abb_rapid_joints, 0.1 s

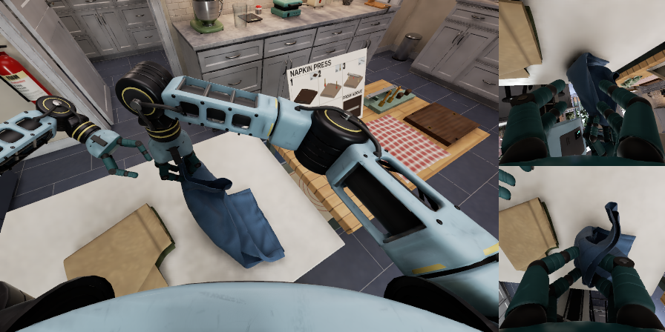R joints 87 -16 -77 71 -95 98 -35, 369 179 255, -4 8 -100, 51 -85 -9, 1, tips 19 -10 128, 19 7 129, -19 8 129, -19 -7 129. L joints 69 73 -75 79 -48 97 -32, 423 335 206, -26 -71 -66, 83 -51 23, 46, tips 19 31 131, 19 -31 131, -19 -31 131, -19 31 131. Torso joints 711. Base. Head 0 54. Camera 127 3 621, 58 0 -81, 0 -100 0
T_ROB_R: MoveAbsJ [87.0,-15.8,-76.5,71.3,-94.7,98.2,-34.5], vmax, fine, tool0;
T_ROB_R: g_MoveTo 0.5;
T_ROB_R: Set_thumb [18.7,-9.8,128.5];
T_ROB_R: Set_index [18.6,7.0,128.9];
T_ROB_R: Set_middle [-18.6,8.3,128.6];
T_ROB_R: Set_ring [-18.6,-7.3,128.8];
T_ROB_L: MoveAbsJ [69.5,72.6,-75.4,78.6,-47.9,96.7,-31.8], vmax, fine, tool0;
T_ROB_L: g_MoveTo 46.1;
T_ROB_L: Set_thumb [18.6,31.3,130.8];
T_ROB_L: Set_index [18.6,-31.0,130.8];
T_ROB_L: Set_middle [-18.6,-31.0,131.0];
T_ROB_L: Set_ring [-18.6,31.0,131.0];
Set_torso [711.5];
Set_base [0.0,0.0,0.0];
Set_head [0.0,54.4];

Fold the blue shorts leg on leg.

T_ROB_R: MoveAbsJ [87.1,-15.9,-76.5,71.3,-94.7,98.2,-34.5], vmax, fine, tool0;
T_ROB_R: g_MoveTo 0.0;
T_ROB_R: Set_thumb [18.7,10.4,117.1];
T_ROB_R: Set_index [18.6,-23.1,107.6];
T_ROB_R: Set_middle [-18.6,-22.1,107.7];
T_ROB_R: Set_ring [-18.6,23.1,107.2];
T_ROB_L: MoveAbsJ [66.9,71.6,-75.6,77.3,-42.0,96.7,-30.4], vmax, fine, tool0;
T_ROB_L: g_MoveTo 47.1;
T_ROB_L: Set_thumb [18.6,31.9,130.9];
T_ROB_L: Set_index [18.6,-31.6,130.8];
T_ROB_L: Set_middle [-18.6,-31.2,131.0];
T_ROB_L: Set_ring [-18.6,31.6,131.0];
Set_base [0.0,0.1,0.0];
Set_head [-0.1,54.3];
